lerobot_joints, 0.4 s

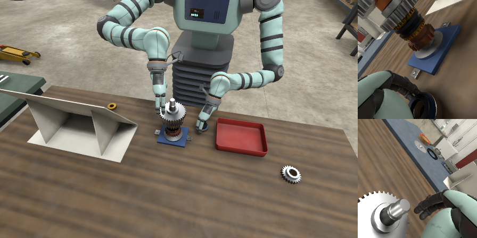R joints 66 38 -55 99 70 -93 82, 537 -56 193, -1 0 -100, 97 26 -1, 58, tips 13 4 105, 18 74 105, 3 74 105. L joints 26 27 -44 105 35 -84 66, 447 90 15, 0 0 -100, -97 26 0, 46, tips 13 -10 104, 18 -68 105, 3 -69 105. Torso joints 298. Base. Camera 950 115 625, -63 -17 -76, -27 96 1
{"right_j1.pos": 65.8, "right_j2.pos": 37.5, "right_j3.pos": -55.5, "right_j4.pos": 99.4, "right_j5.pos": 70.5, "right_j6.pos": -93.0, "right_j7.pos": 82.0, "right_grip.pos": 72, "right_thumb_x.pos": 12.5, "right_thumb_y.pos": 3.8, "right_thumb_z.pos": 104.5, "right_index_x.pos": 18.1, "right_index_y.pos": 74.5, "right_index_z.pos": 105.2, "right_middle_x.pos": 3.0, "right_middle_y.pos": 74.1, "right_middle_z.pos": 105.2, "left_j1.pos": 26.0, "left_j2.pos": 27.4, "left_j3.pos": -43.8, "left_j4.pos": 105.4, "left_j5.pos": 35.4, "left_j6.pos": -84.1, "left_j7.pos": 65.7, "left_grip.pos": 57, "left_thumb_x.pos": 12.5, "left_thumb_y.pos": -10.0, "left_thumb_z.pos": 104.5, "left_index_x.pos": 17.6, "left_index_y.pos": -68.5, "left_index_z.pos": 105.2, "left_middle_x.pos": 3.1, "left_middle_y.pos": -68.6, "left_middle_z.pos": 105.1, "t1.pos": 298.3, "forward.pos": 0.0, "left.pos": 0.0, "turn_left.pos": 0.0}

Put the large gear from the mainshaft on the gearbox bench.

{"right_j1.pos": 65.7, "right_j2.pos": 31.7, "right_j3.pos": -58.0, "right_j4.pos": 97.3, "right_j5.pos": 66.1, "right_j6.pos": -93.4, "right_j7.pos": 85.6, "right_grip.pos": 72, "right_thumb_x.pos": 12.6, "right_thumb_y.pos": 4.2, "right_thumb_z.pos": 104.5, "right_index_x.pos": 18.1, "right_index_y.pos": 74.6, "right_index_z.pos": 105.2, "right_middle_x.pos": 3.0, "right_middle_y.pos": 74.3, "right_middle_z.pos": 105.3, "left_j1.pos": 26.0, "left_j2.pos": 27.2, "left_j3.pos": -43.8, "left_j4.pos": 105.3, "left_j5.pos": 35.3, "left_j6.pos": -84.1, "left_j7.pos": 65.8, "left_grip.pos": 38, "left_thumb_x.pos": 13.8, "left_thumb_y.pos": -37.0, "left_thumb_z.pos": 98.5, "left_index_x.pos": 16.8, "left_index_y.pos": -49.8, "left_index_z.pos": 102.1, "left_middle_x.pos": 3.3, "left_middle_y.pos": -58.9, "left_middle_z.pos": 103.0, "t1.pos": 298.4, "forward.pos": -0.1, "left.pos": 0.1, "turn_left.pos": 0.0}
